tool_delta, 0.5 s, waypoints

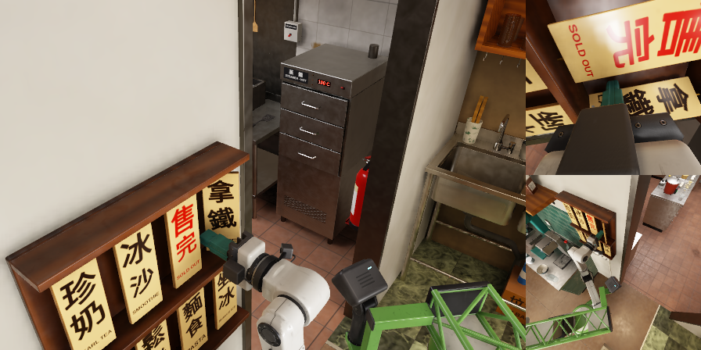R -98 578 661, -80 -5 60, 4 -100 -3, 0. Camera 2175, 1 54 84, 100 -2 0

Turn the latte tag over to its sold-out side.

R487501463500501500500
